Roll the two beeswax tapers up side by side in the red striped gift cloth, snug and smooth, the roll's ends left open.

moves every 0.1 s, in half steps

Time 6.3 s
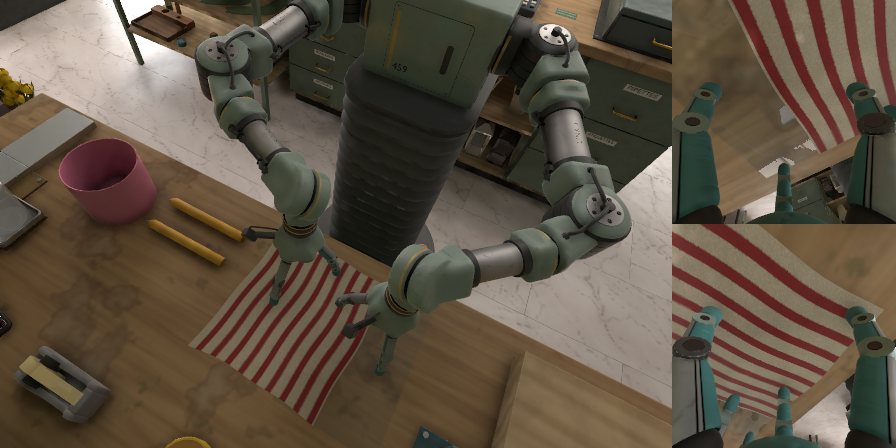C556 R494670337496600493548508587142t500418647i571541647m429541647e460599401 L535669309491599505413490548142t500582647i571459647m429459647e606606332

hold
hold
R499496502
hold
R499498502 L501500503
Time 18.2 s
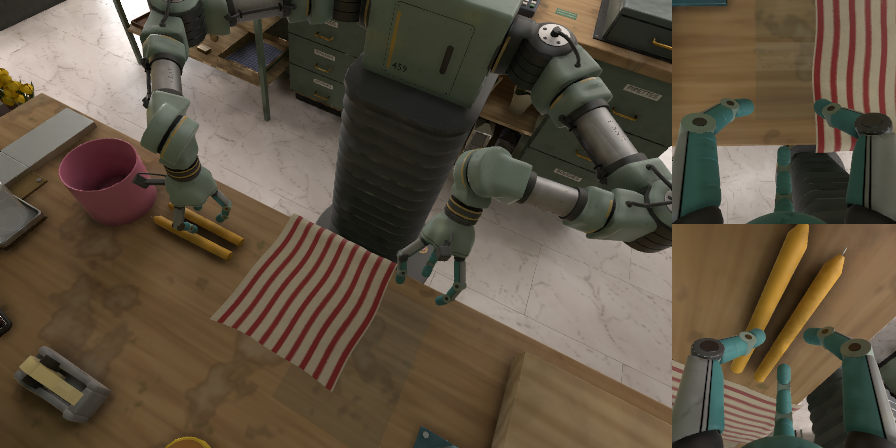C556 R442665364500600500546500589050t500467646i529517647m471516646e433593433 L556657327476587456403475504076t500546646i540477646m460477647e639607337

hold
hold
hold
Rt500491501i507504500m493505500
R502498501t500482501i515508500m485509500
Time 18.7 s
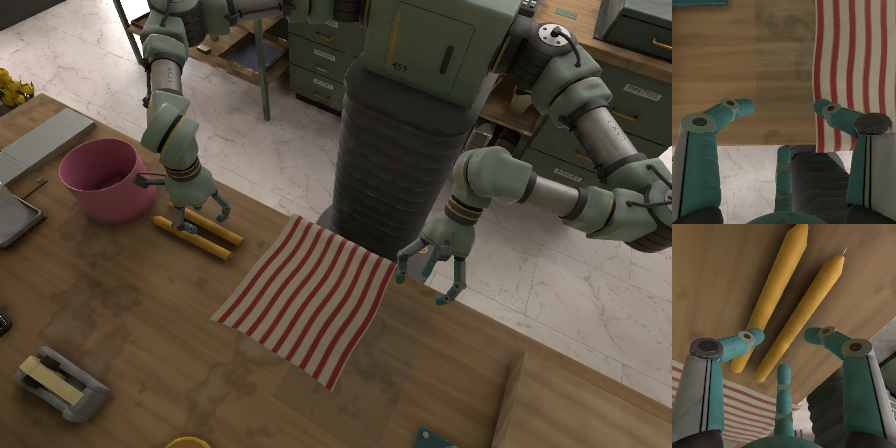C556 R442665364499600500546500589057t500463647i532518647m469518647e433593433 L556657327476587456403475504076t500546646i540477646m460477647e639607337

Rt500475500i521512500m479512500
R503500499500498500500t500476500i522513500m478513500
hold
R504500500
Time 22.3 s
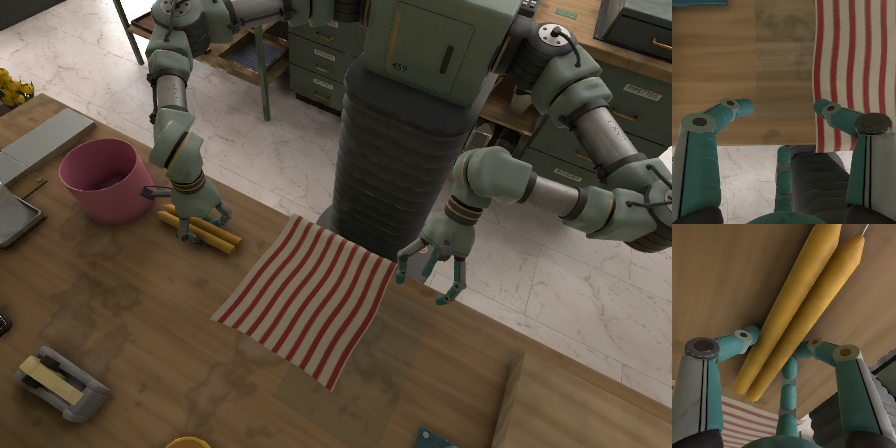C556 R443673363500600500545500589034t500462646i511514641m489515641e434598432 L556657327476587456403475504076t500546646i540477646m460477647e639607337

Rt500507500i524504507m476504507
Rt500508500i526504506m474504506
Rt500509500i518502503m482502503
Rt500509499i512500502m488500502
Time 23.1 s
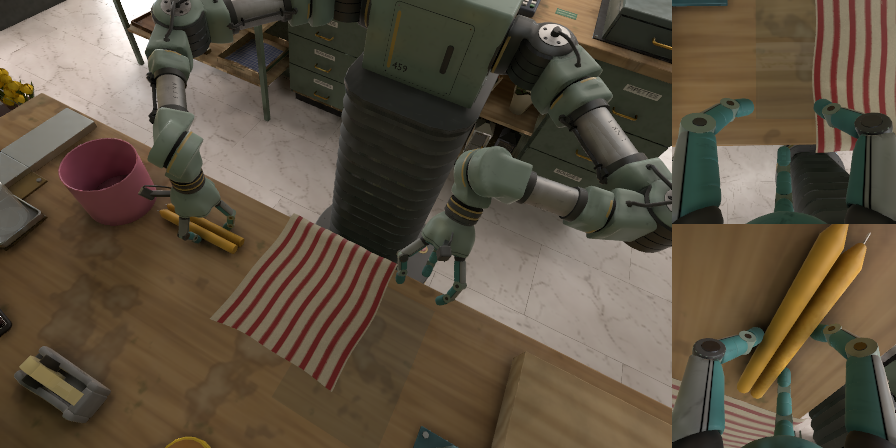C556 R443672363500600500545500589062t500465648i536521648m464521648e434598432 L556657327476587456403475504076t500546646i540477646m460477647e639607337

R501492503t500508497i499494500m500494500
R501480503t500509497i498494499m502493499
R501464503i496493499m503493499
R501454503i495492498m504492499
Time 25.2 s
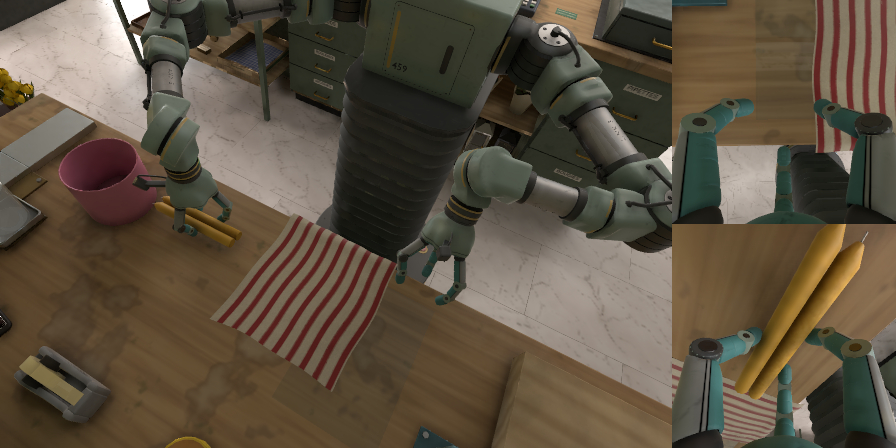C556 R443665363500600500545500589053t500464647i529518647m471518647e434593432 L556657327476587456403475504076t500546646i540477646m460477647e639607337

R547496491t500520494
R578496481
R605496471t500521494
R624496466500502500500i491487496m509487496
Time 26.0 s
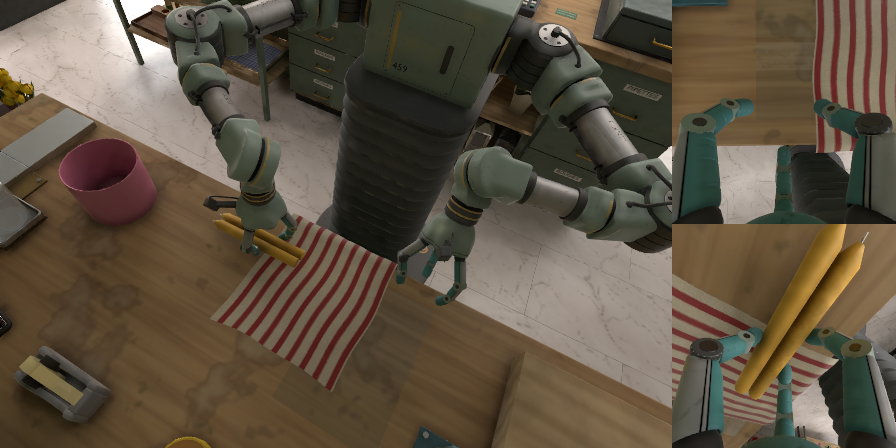C556 R480665352500600500546500589053t500465647i529518647m471518647e445595415 L556657327476587456403475504076t500546646i540477646m460477647e639607337

R631496463498502499500t500523492
R628498464
R620504466t500524491i490485495
R603512470m509485495
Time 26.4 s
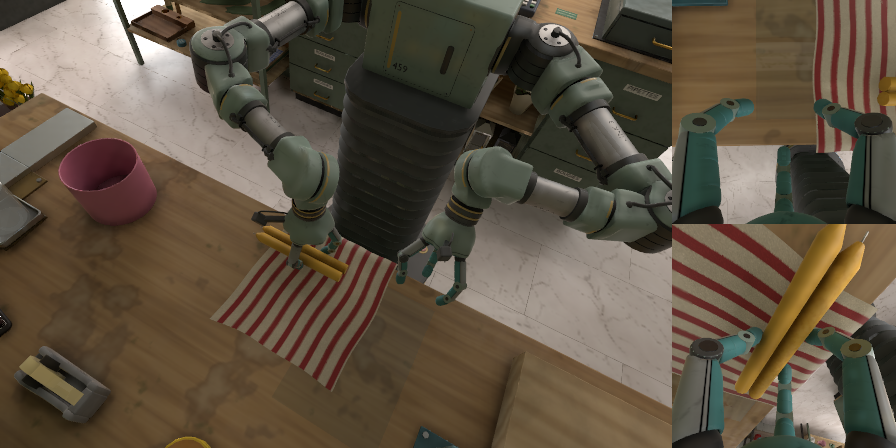C556 R502665345500600500547500588053t500465647i529518647m471518647e458596402 L556657327476587456403475504076t500546646i540477646m460477647e639607337

R580522475t500525491
R551528484
R527530490t500525491i490484495
R508524498t500526491m510484495
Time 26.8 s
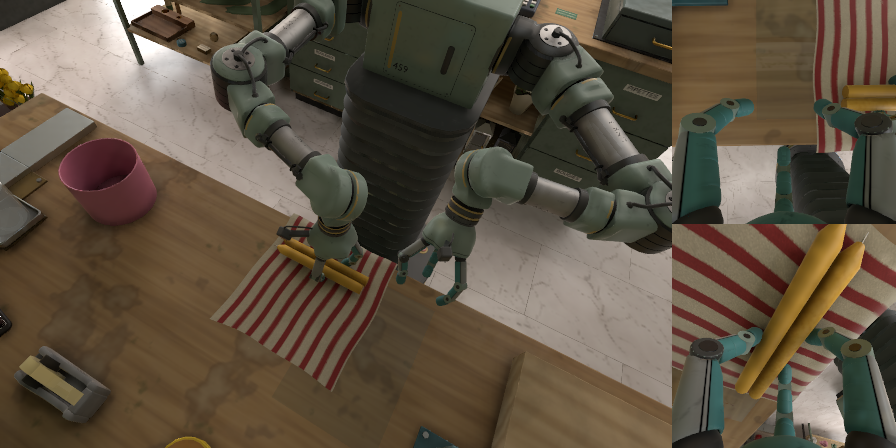C556 R511671342500600500547500588053t500465647i529518647m471518647e467600396 L556657327475587457403475504076t500546646i540477646m460477647e639607337

R502514501
hold
Rt500527490i490483495m509483494
hold
hold
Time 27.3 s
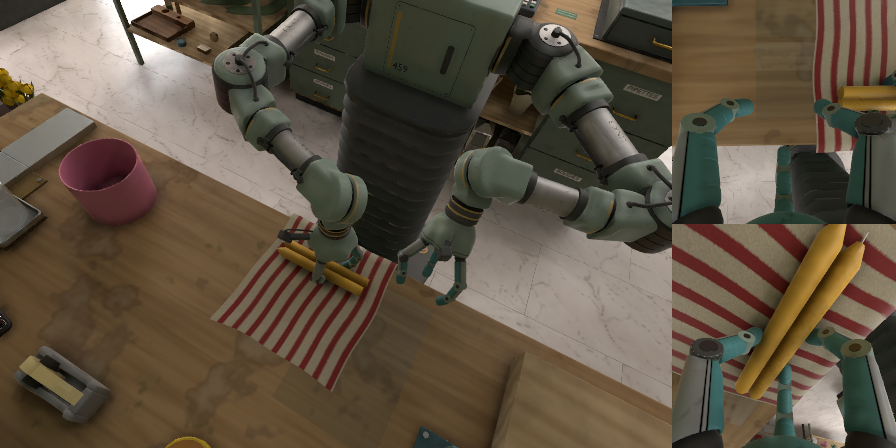C556 R511672342500600500547500588052t500465647i529518647m471518647e467601396 L556657327475587456403475504076t500546646i540477646m460477647e639607337

hold
Rt500528489i490482494
R498498503m509482494
Rt500529489
hold
R498496503
Rt500530488i490481494
Rm509481494
hold
Rt500528489i493482494m507482494
Rt500519492i501487496m498487496
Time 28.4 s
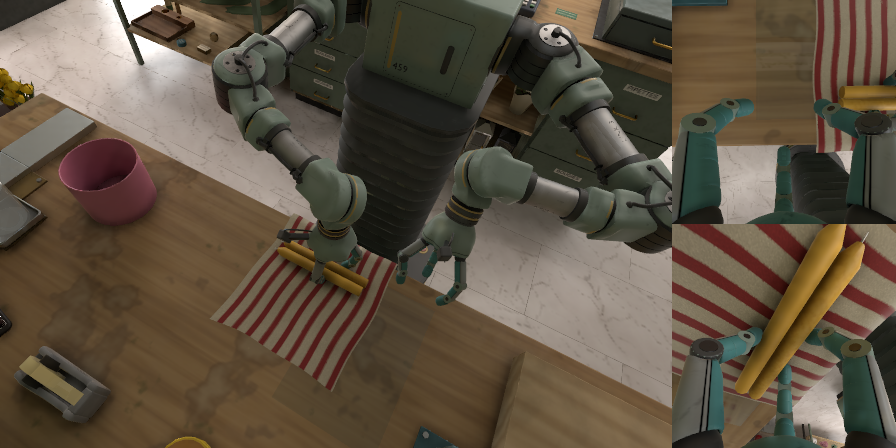C556 R511672342500600500547500588053t500465647i529518647m471518646e467601396 L556657327475587456403475504076t500546646i540477646m460477647e639607337

Rt500515493i505489497m495489497
Rt500514493i507490497m493490497
Rt500512494i508491498m492491498
Rt500511495i510492499m490492499
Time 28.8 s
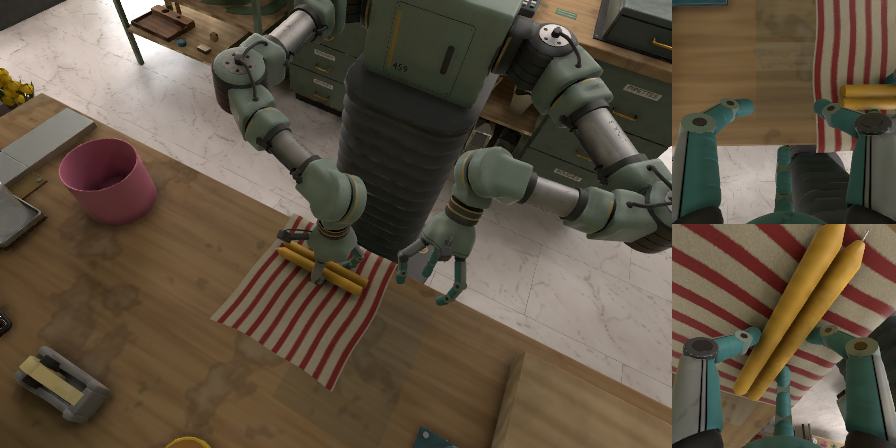C556 R511672342500600500547500588057t500463645i532517645m468517644e467601396 L556657327475587456403475504076t500546646i540477646m460477647e639607337

Rt500510497i511494500m489494500
Rt500509497i510495500m489496500
Rt500507498i509497500m490497500
Rt500506499i508497501m491497501
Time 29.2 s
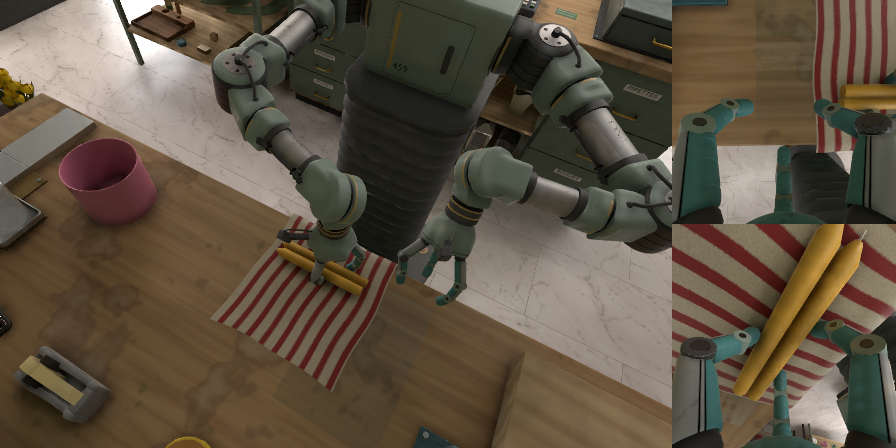C556 R511672342500600500547500588069t500462645i541517645m458517645e467601396 L556657327475587456403475504076t500546646i540477646m460477647e639607337

Rt500504500i507497501
Rt500503500i506497500m496499501
Rt500501500i504498500m499500501
Rt500501500i502499500m500501500
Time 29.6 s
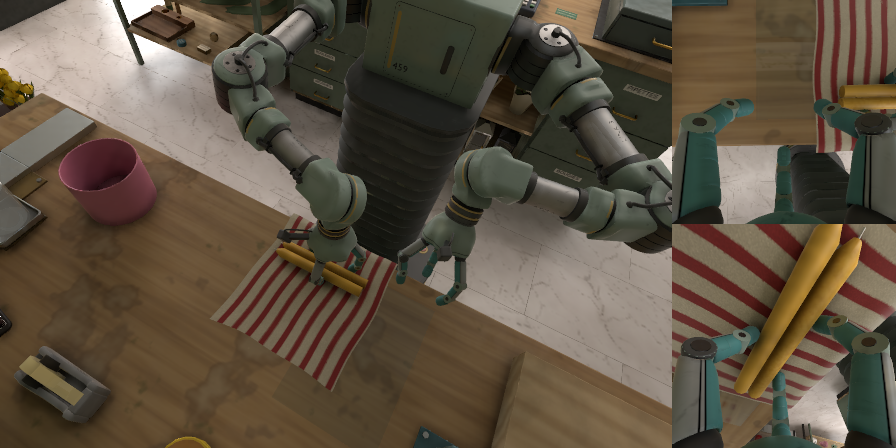C556 R511672342500600500547500588075t500461646i546516646m454518647e467601396 L556657327475587456403475504076t500546646i540477646m460477647e639607337

Rt500499500i500500501m501501500
Rt500498500i499501500m502501500
Rt500497500i498502500m503501500
R500490504t500496501i495506500m504503500
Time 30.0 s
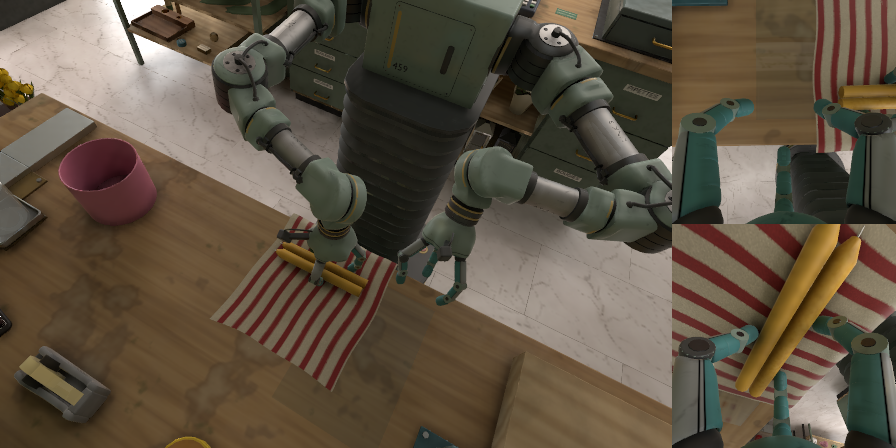C556 R511672342500600500547500588076t500458646i545518646m457520647e467601396 L556657327475587456403475504076t500546646i540477646m460477647e639607337

R500482504t500495501i495506500m504504500
R499468506499498502500
R498458508499496502500
R494458515496486507500
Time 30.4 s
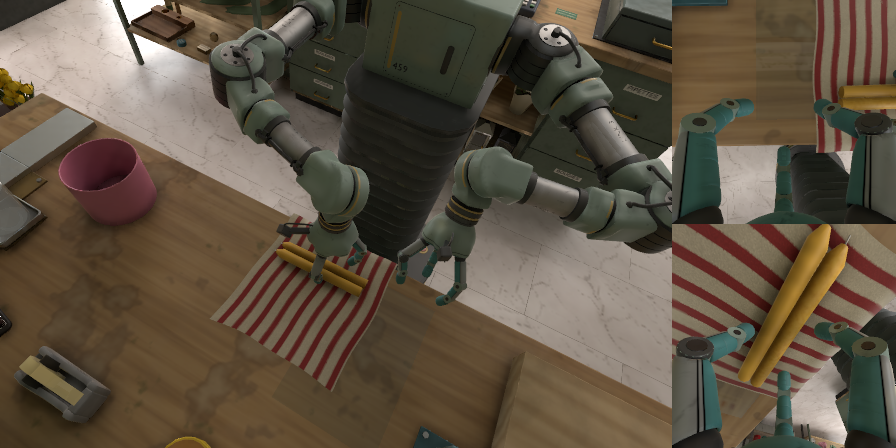C556 R511667342499600499545501589077t500454647i541523646m460523647e466598396 L556657327475587456403475504076t500546646i540477646m460477647e639607337

R491468523494478510500
R489482531492468514500
R488492537491464516500
R487496539490460517500 L498498503
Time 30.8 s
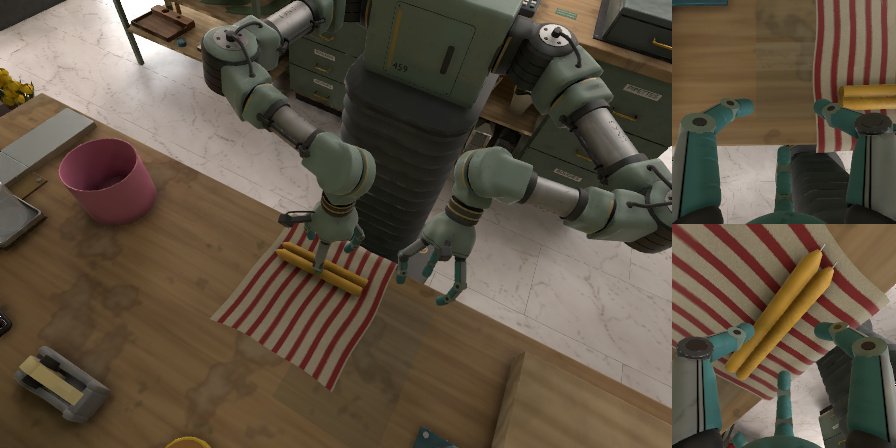C556 R509664347491599493527509596077t500454647i541523646m460523647e464593398 L556657327475587456403474504076t500546646i540477646m460477647e639607337

R487498539487460518500 L497498505
R487498539487460518500 L489500515
R486498540489460519500 L480502523
R486498540489458519500 L467506536
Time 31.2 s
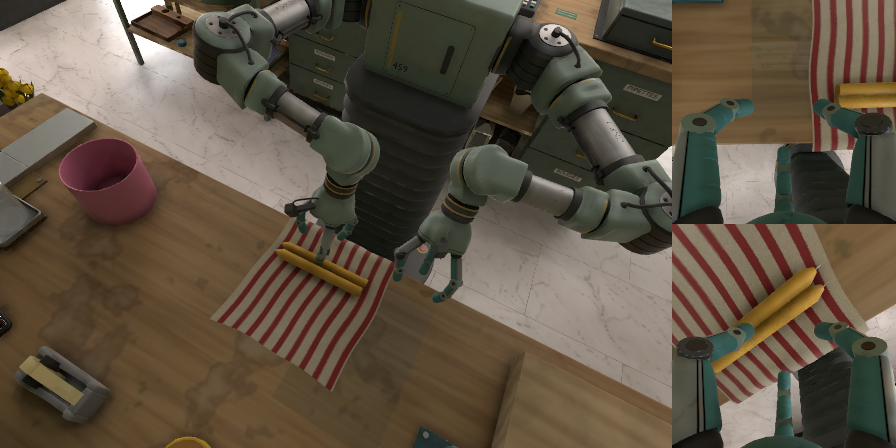C556 R506664353483597483502518598077t500454647i541523646m460523647e460589401 L554658329476587457403475504076t500546646i540477646m460477647e637607336

R484498539489458519500 L458510545e436486483
R486498540489460519500 L453512553e423470481
R487498539489460519500 L450512554500498500500e413460482
R487498539489460519500 L450514554e411464485
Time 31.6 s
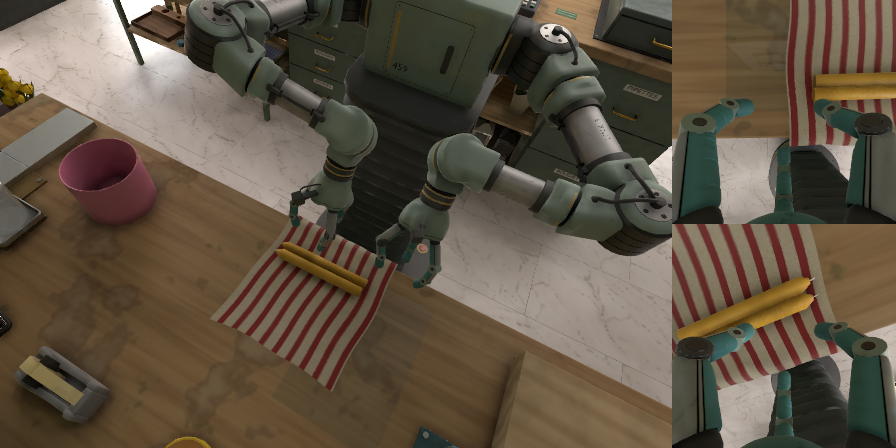C556 R504664359478593471475523594077t500454647i541523646m460523647e457585403 L546660337476587456403475503076t500546646i540477646m460477647e625604333

R487498539490460517500 L451514552e408466490
R487498539490462517500 L454514552e410472496
R488498537488464516500 L455510550e415476499
R489498531490470513500 L462508541e428488504
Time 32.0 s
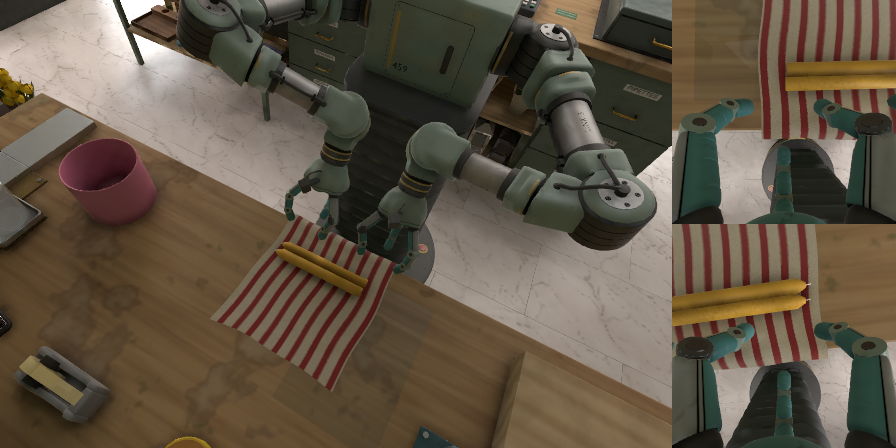C556 R501664365476588459451525584077t500454647i541523646m460523647e455581406 L538663346476587456403474503076t500546646i540477646m460477647e609598331

R493500524494478510500 L473506530e449494505
R495498513497486505500 L487504518
L495500509
L500500504500500500500
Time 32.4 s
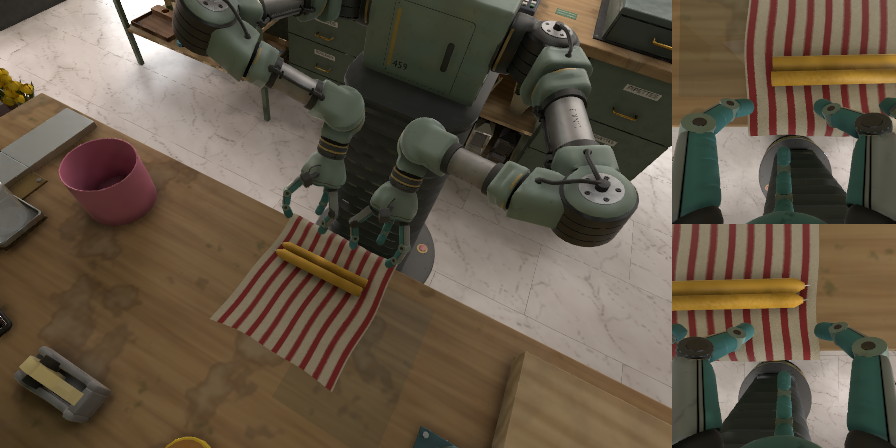C556 R500664367477587456444525579077t500454647i541523646m460523647e454580407 L535664349476587456403475503076t500546646i540477646m460477647e602597332

hold
L501496503
hold
hold
hold
R502498501
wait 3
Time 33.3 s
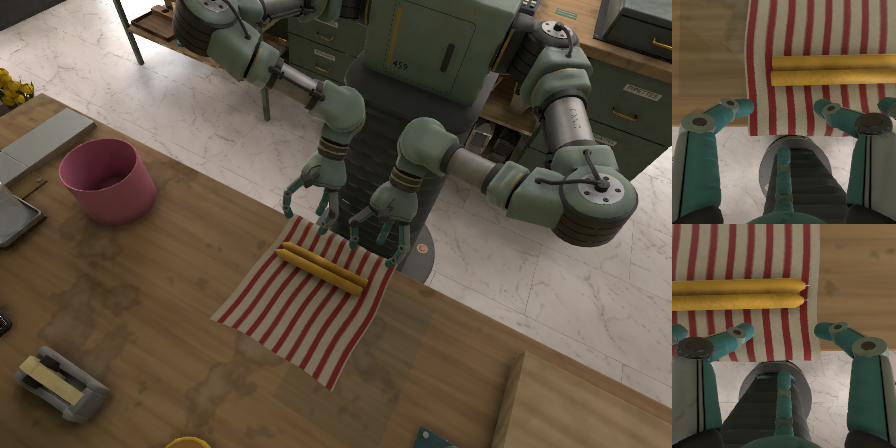C556 R500664367477587456444525579077t500454647i541523646m460523647e454580407 L535664349476587456403475503076t500546646i540477646m460477647e602597332

R501510503 L501510503e493488500
R502522504 L501522503e487484502
R502538504 L501536503e478480501
R501544503 L499542502e475484504
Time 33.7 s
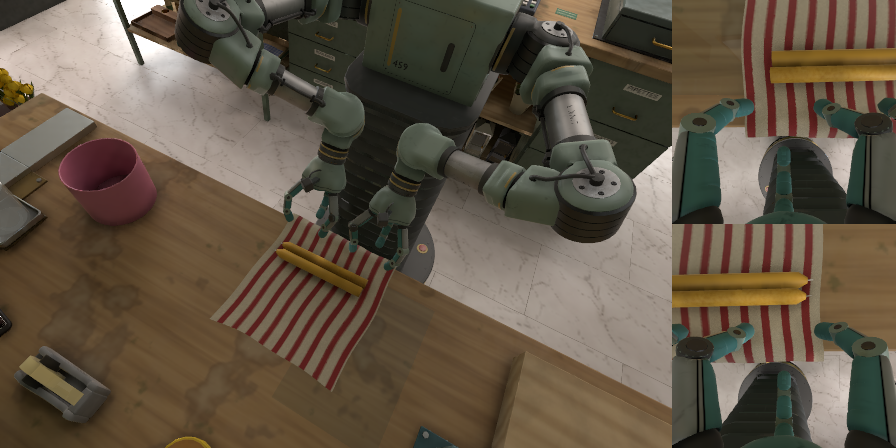C556 R501668367477587456444525579077t500454647i541523646m460523647e454582406 L535668349476587456403475503076t500546646i540477646m460477647e600594332

R498546499 L498544499e472484504
R498540496 L499540495e474486505
R494526487 L494526487e487490502
R489510480 L489510480
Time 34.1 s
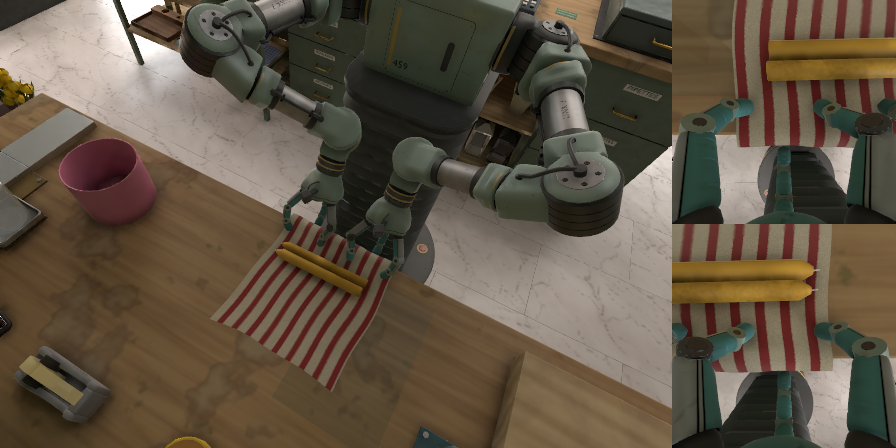C556 R500675365477587456444525579077t500454647i541523646m460523647e455588405 L534675347476587456403475503076t500546646i540477646m460477647e595591333

R488494477 L487496479
R490484482 L491484481
R494474490 L494474490
R498468496 L499466495
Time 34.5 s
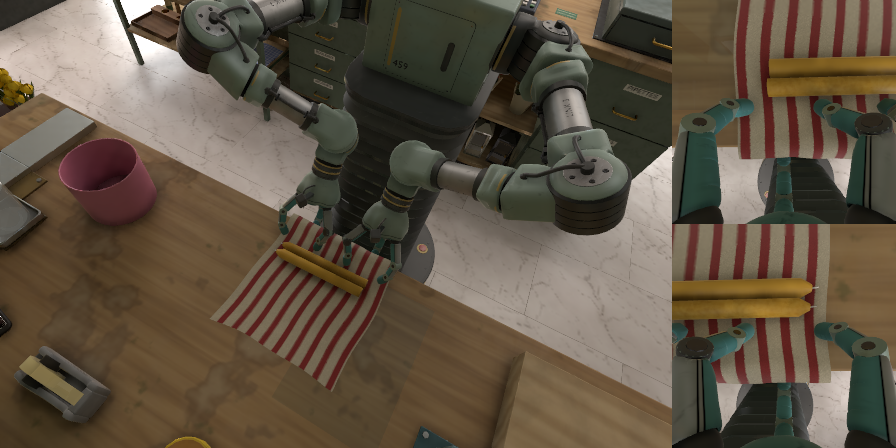C556 R498673362477587456444525579077t500454647i541523646m460523647e454587406 L532673344476587456403475503076t500546646i540477646m460477647e596590333

R499464497499500502500 L499464497
R498466496 L498466496
R497470494 L497472494
R496478491 L493478491
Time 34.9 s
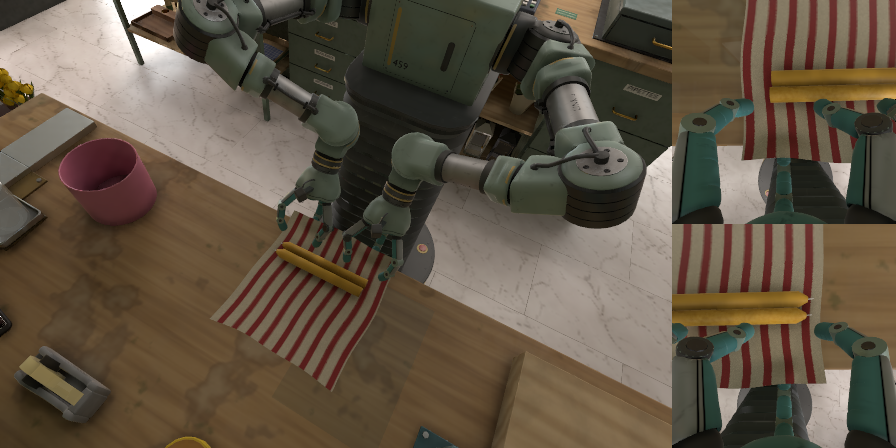C556 R497667361477586456444525579077t500454647i541523646m460523647e453583407 L532667343476587456403475503076t500546646i540477646m460477647e597586333

R497488494 L497486494
R498494496
hold
L501498503
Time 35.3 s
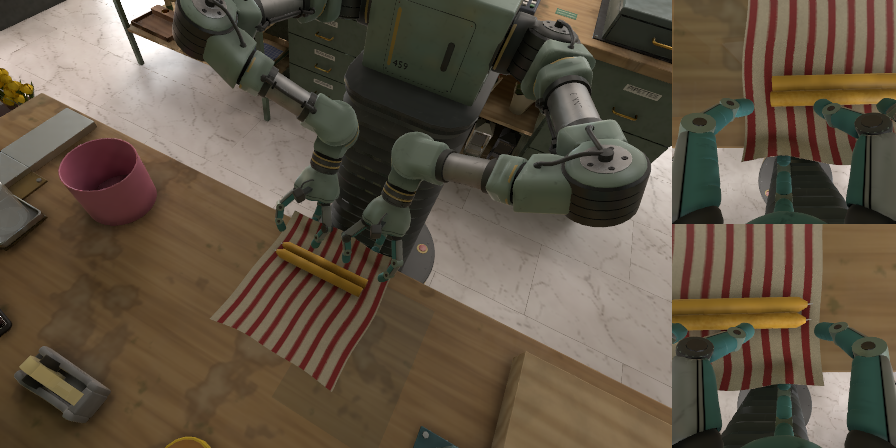C556 R497667360477587456444525579077t500454647i541523646m460523647e453582407 L531666342476587456403475503076t500546646i540477646m460477647e598585333

hold
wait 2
R501498505t500504500i496498500m504498500 L502498504t500496500i496502500m503502500
R503500506t500505500m504497500 L503500506t500495500m504503500
R502500508t500505500i496498500m504497500 Lt500495500i496503500
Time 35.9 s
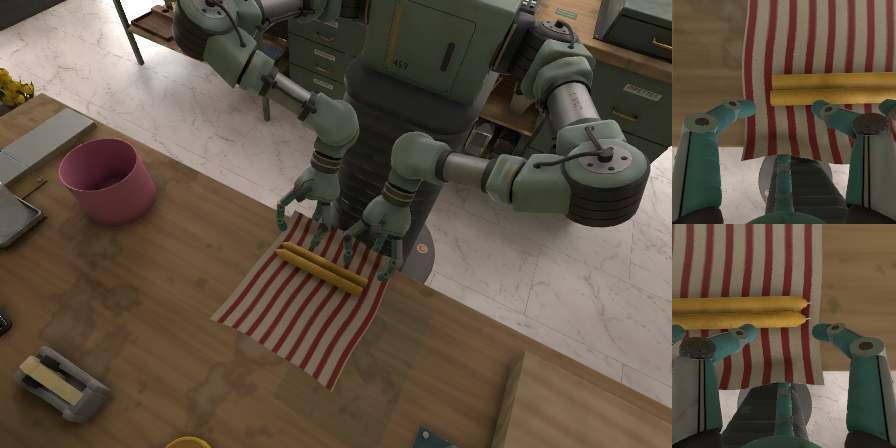C556 R497667360477586456444525579070t500457647i538522647m463522647e453582407 L532667342476587456403475503070t500543646i538478646m463479647e598585333

R503500506t500505500i496497500m504497500 L503500506t500495500i496503500m504503500
R503500506t500505500i496497500m504498500 L503500506t500495500i496503500m504502500
R505500507t500505500i496497500m505498500 L504500509t500495500i496502500m504502500
R505500507t500505500i496498500m505498500 L504500509t500495500i496502500m505502500
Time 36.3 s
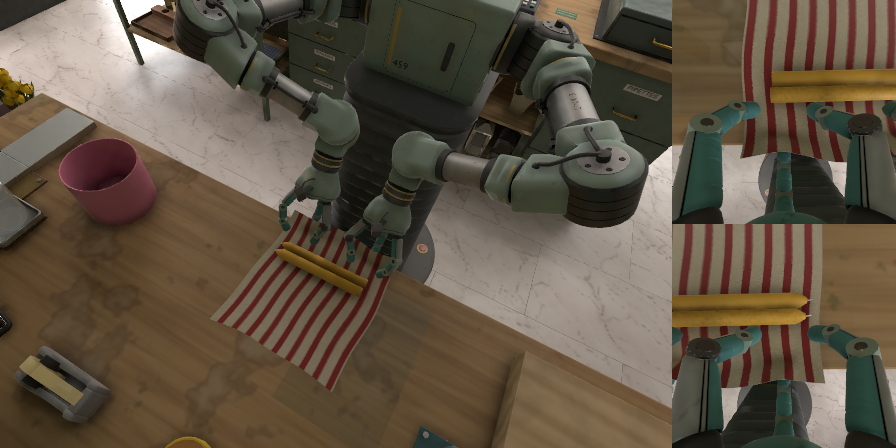C556 R497667361477586456444525579060t500463647i534519647m467519647e453582407 L532667343476587456403475503060t500537646i533481646m467481647e597585333

R505500507t500505500i496498500m505497500 L505500507t500495500i496502500m504502500
R503500506t500505500i495498500m504497500 L503502506t500495500i496502500m504503500
R503500506t500505500i496498500m504497500 L503502506t500495500i496502500m504503500
R503500506t500505500i496498500m505497500 L503500506t500495500i496502500m504503500
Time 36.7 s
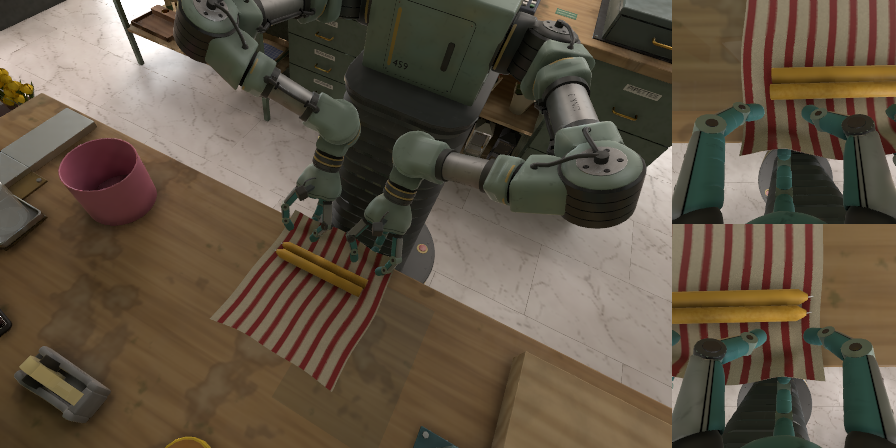C556 R498668362477586456444525579048t500469647i529517647m472516647e453583407 L532668344476587456403475503048t500531646i529483646m472484647e597586333

R504502509t500505500i496497500 L503500506t500495500i496502500m505502500
Rt500505500i496497500m505498500 L503500506t500495500i496502500m505502500
R502500508t500505500i496498500m505498500 L504500509t500495500i496502500m505502500
R503500506t500505500i496498500m505497500 Lt500495500i496502500m504503500
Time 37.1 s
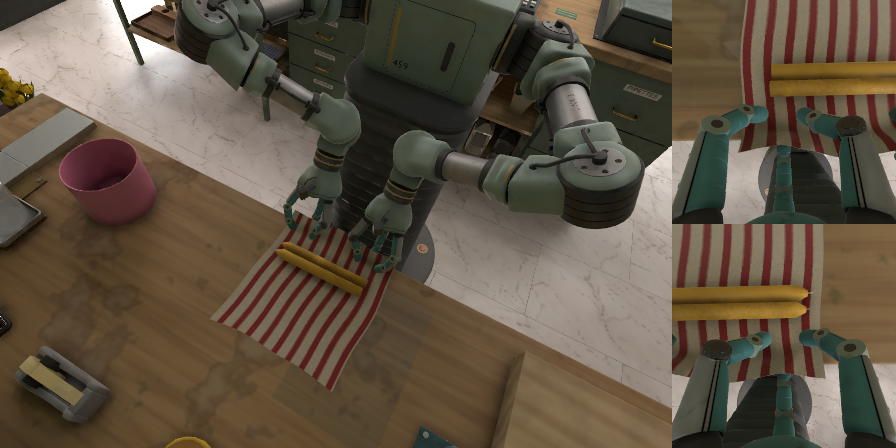C556 R498668363477586456444525579037t500475647i524514647m477513647e454583407 L533668345476587456403475503037t500525646i525486646m477486647e597586333

R505500507t500505500i496498500m504497500 L503500506t500495500i496502500m504503500
R505500507t500505500i496498500m505497500 L503500506t500495500i496502500m504503500
R505500507t500505500i496498500m505497500 L505502507t500495500i496503500m505503500
R503500506t500505500i496498500m505497500 L505500507t500495500i496503500m505502500
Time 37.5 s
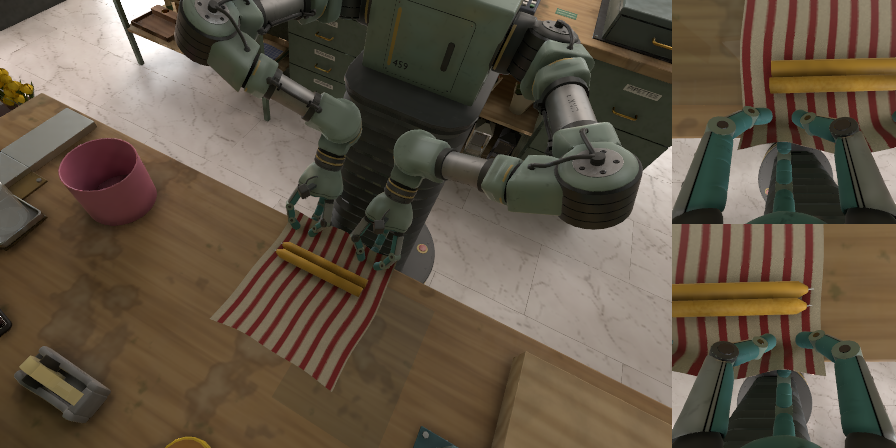C556 R499669364477586456444525579025t500482647i520512647m483510647e454583406 L533669346476587456403475503026t500518646i520488646m482490647e597586333

R503500506t500505500i496497500m505497500 L503500506t500495500i496503500m505503500
R503500506t500505500i496497500m505497500 L503500506t500495500i496502500m505503500
R505500507t500505500i496497500m505497500 L502500508t500495500i496502500m505503500
R505500507t500505500i495498500m505497500 L504500509t500495500i496502500m505503500
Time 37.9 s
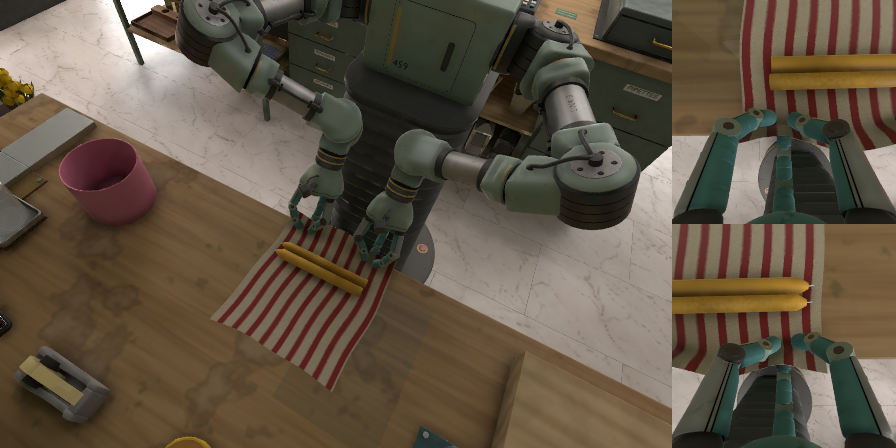C556 R499669365477586456444525579015t500487647i516509647m487507647e454584406 L534669346476587456403475503016t500513646i516491647m487492647e596587333

R503500506t500505500i495498500m505497500 Lt500495500i496502500m505503500
R501500505t500505500i495498500m505497500 Lt500495500i496502500m505503500
Rt500505500i495497500m505497500 L502498504t500495500i496503500m505503500
Rt500505500i495497500m506497499 Lt500495500i496503500m505503499
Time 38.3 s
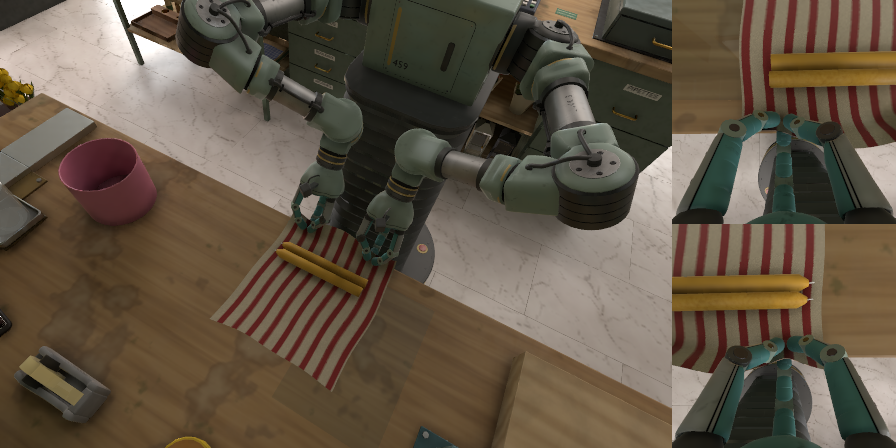C556 R500669365477586456444525579004t500492648i510506647m492505648e454584406 L534669347476587456403475503004t500507647i512493647m492495648e596587333

Rt500506500i495497500m507496499 Lt500495500i496503500m506504499
Rt500508499i495497500m504497498 Lt500494499i495502500m507504499
Rt500504498i494496499m503497498 Lt500493499i495502500m503503498
Ri493496498 Lt500497498i495503499
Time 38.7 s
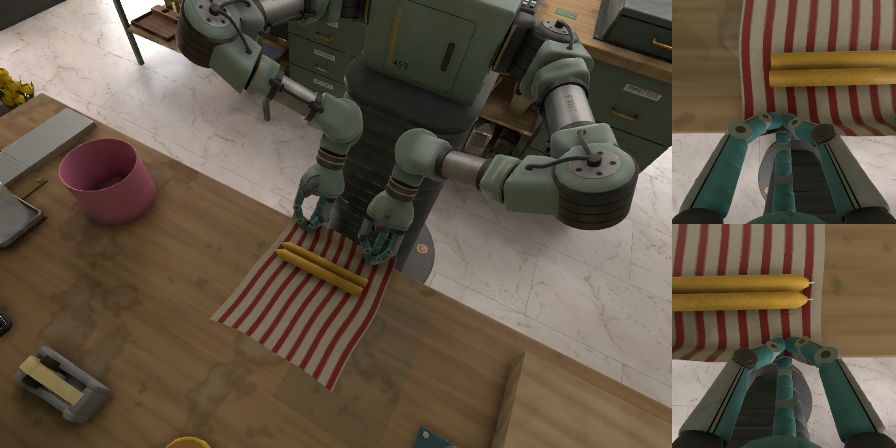C556 R500669365477586456444525579001t500493649i508505648m491506649e454584406 L534669347476587456403475503001t500506649i508495648m492494649e596587333

Ri492495498 Li494503499
Rt500508496i494496496m509495495 Li494504499
Rt500512495i490494493m514493492 Li494503499
Rt500515493i486492490m519490489 Lt500495498i495502497m506504497
Ri485491490 Lt500491496i490505494m512507494
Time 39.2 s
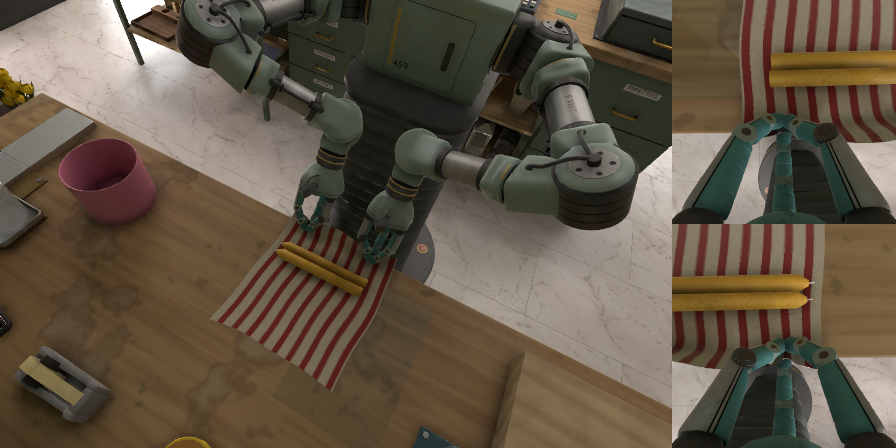C556 R500669365477586456444525579000t500495648i506504648m491506649e454584406 L534669347476587456403475503000t500506648i506497648m491494649e596587333

Lt500487493i486507490m516510490
Rm519489488 Lt500487493i484508489m517511489
Rt500514492
hold
R498492499503500499500 L499492497501500498500
R494484494505500499500 L497486494504500498500
R489472484509500496500 L493474484507500495500
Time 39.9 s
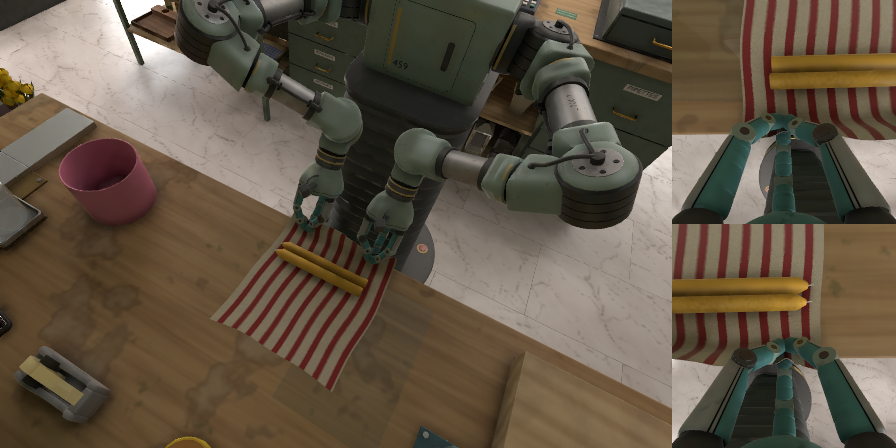C556 R499668364477587457444524579000t500495648i506504648m491506649e454583406 L534668346477587457403475502000t500506648i506497648m492494648e596586333

R483464474514500492500 L491466476513500494500
R478462466518500490500 L487460467518500490500
R475462460520500489500 L482462459520500489500
R474470457520500489500 L479468457523500488500
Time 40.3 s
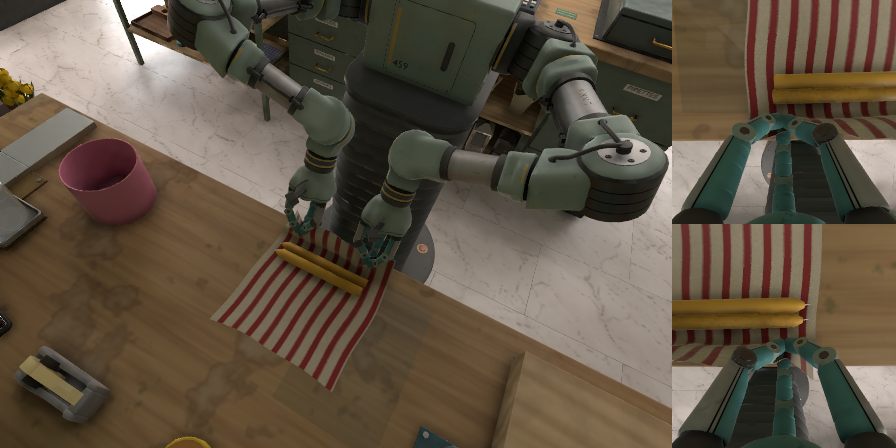C556 R495662358482593467445518582000t500495648i507504648m491506649e451579410 L531662341482593467402481500000t500506648i506497648m492494648e600582333

R473476454521500487500 L477478456523500488500
R475486455521500487500 L477486456522500490500
R477494456520500489500 L477494456520500489500
R480502463518500490500 L480500463517500491500
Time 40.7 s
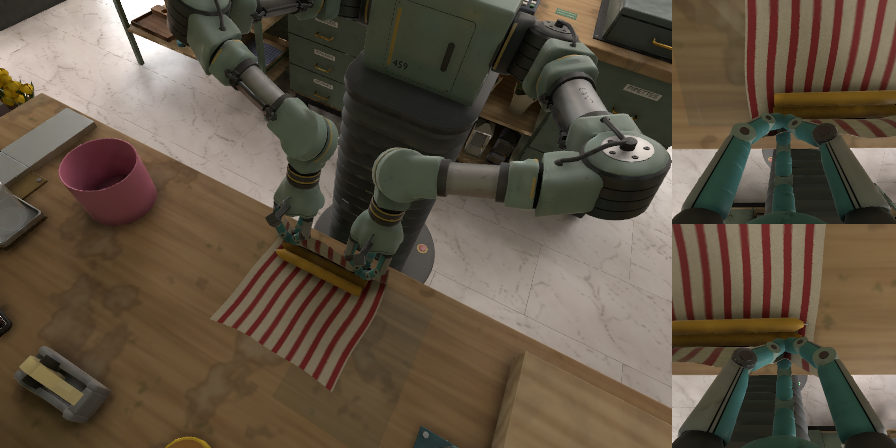C556 R491660350489597479446512584000t500495648i506504648m491506649e451579410 L527660333489597480401488498000t500506648i506497648m492494648e600581333

R484502472514500492500 L484502472514500492500
R490502485 L491500483509500496500
R496498495
hold
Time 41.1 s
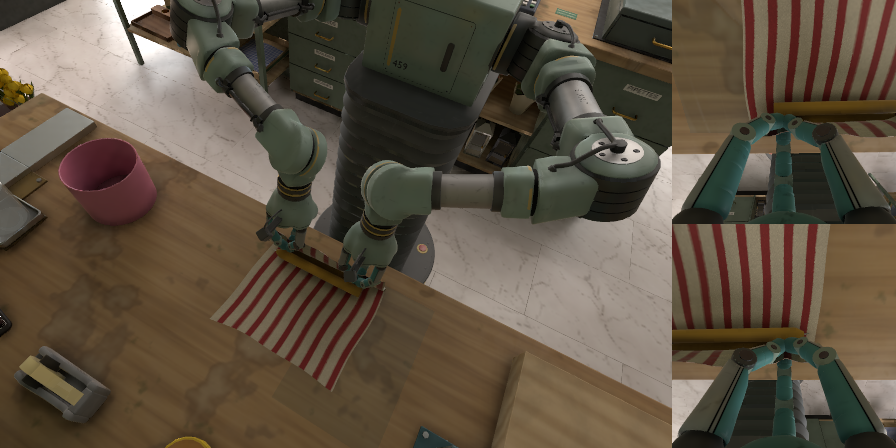C556 R490661347492598484447509584000t500495648i506504648m491506649e452580408 L525661330491599485400491497000t500506648i506497648m492494648e598582333

R501496503500500500500
hold
hold
hold
hold
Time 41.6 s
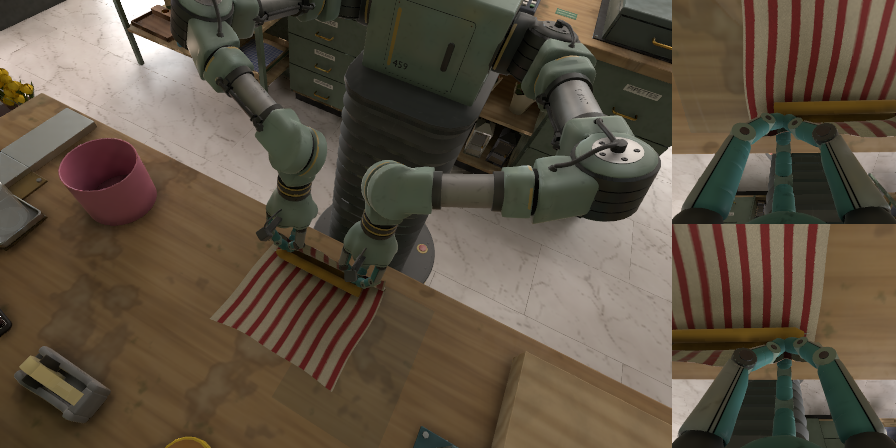C556 R490661347492598484447509584000t500495648i506504648m491506649e452580408 L525661330491599485400491497000t500506648i506497648m492494648e598582333

R501498503
hold
R499498502t500513493i486492491m518489489 L502498501t500488494i485508491m516510490
R498500499t500506495i492495493m512493492 L499500497t500494496i491504494m510507493
R496500495t500496498i501501497m502498496 L497502494t500504498i501499497m501501497
R494502490t500491499i506504499m497502498 L494502490t500509499i506495499m496498498
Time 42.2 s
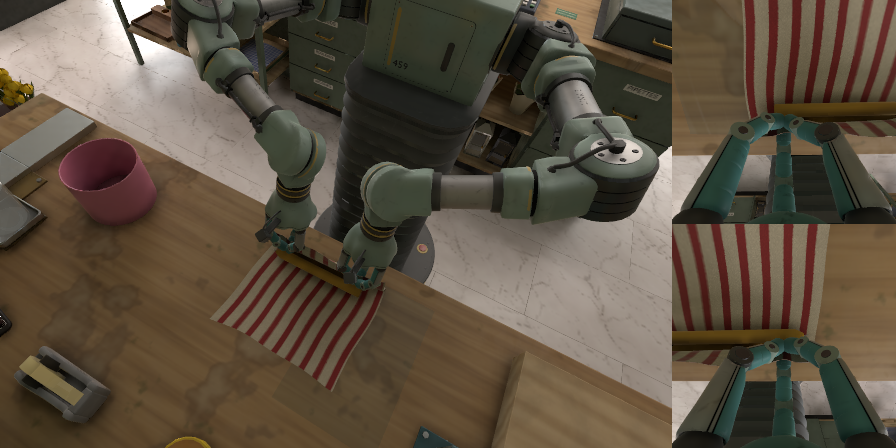C556 R489661347492598484447509584000t500493647i507503646m491505648e452580408 L525661329491599485400491497000t500507647i507497647m491495648e597582333

R492502486499500502500t500490499i507505500m496503498 L494502487497500501500t500509499i507494499m495498498
R491504483495500504500 L490502485495500501500t500507500
R491504483493500505500t500497500 L490504482493500505500t500503500i503498500m497499500
R491504483490500506500i501501500 L490504482491500504500t500500501
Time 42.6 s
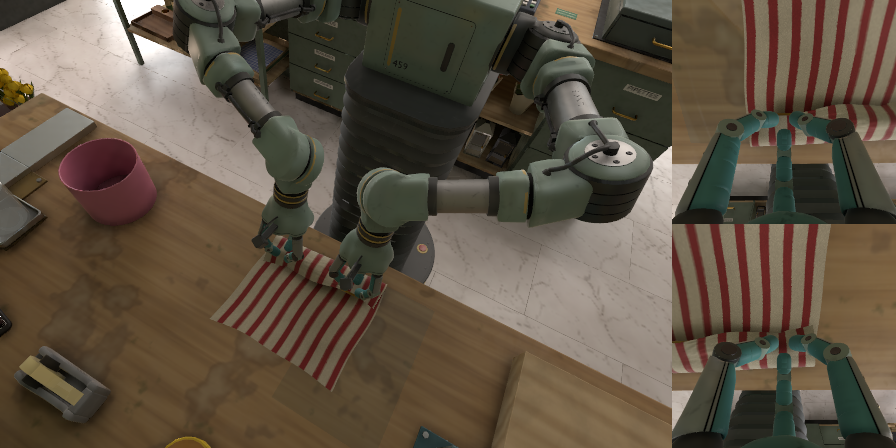C556 R487663343490598482447510584015t500484646i513508646m487508646e453581407 L523662326490598482401489497015t500516646i513492646m487493646e596583333

R493504484490500506500t500501500 L493504484490500506500m500500501
R494500490490500506500t500501500 L494500490488500505500t500499500
R499498495488500505500 L496498495489500507500
R498494499488500505500 L498494499489500507500
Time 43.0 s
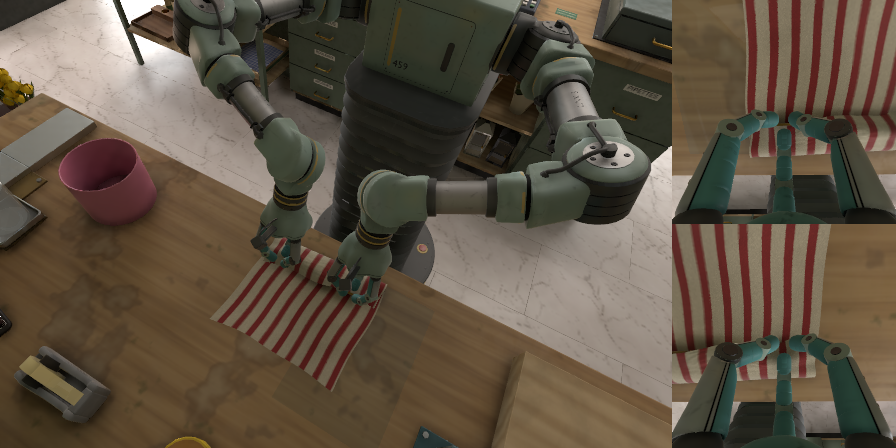C556 R486663341487596476446514583015t500485646i513508646m487508646e453582407 L522663323487596476401486498014t500515647i513492646m487493647e596583333

R501494503491500504500
L501494503494500503500
L501496503497500501500
hold
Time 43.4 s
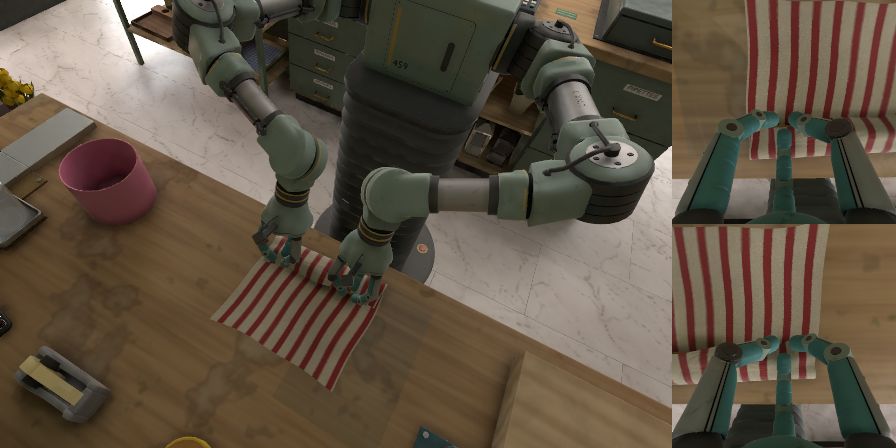C556 R486663341486595473446516583015t500485646i513508646m487508646e452581408 L522662323485595473401484499014t500515646i513492646m487493647e597583333

hold
R502502504493500505500 L503502506494500503500
R505504507485500510500 L504504509484500507500
R507512511479500513500 L506512513478500510500
R509514512477500512500e501508498 L504514514477500512500
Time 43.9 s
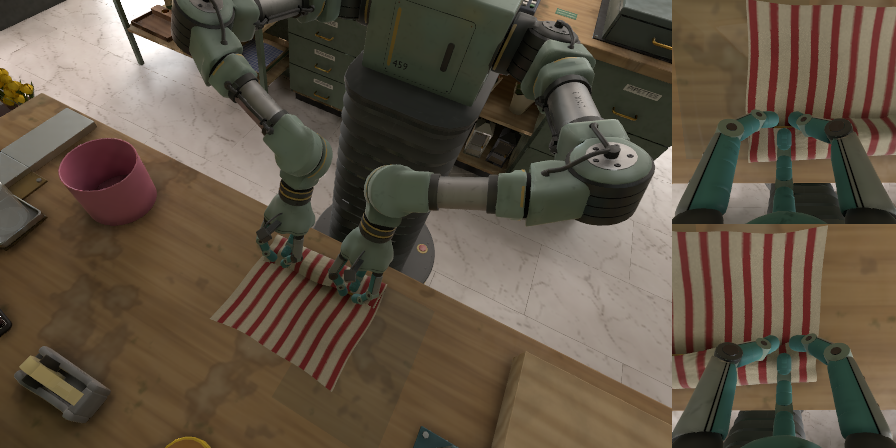C556 R487664341482592466445519581015t500485646i513508646m487508646e452582408 L522663324482592466402481500014t500515646i513492646m487493647e598584333

R508520510 L503520511485500510500e496514500
R506520506 L502520508e496514500
hold
R501506503m499500501 L501506503
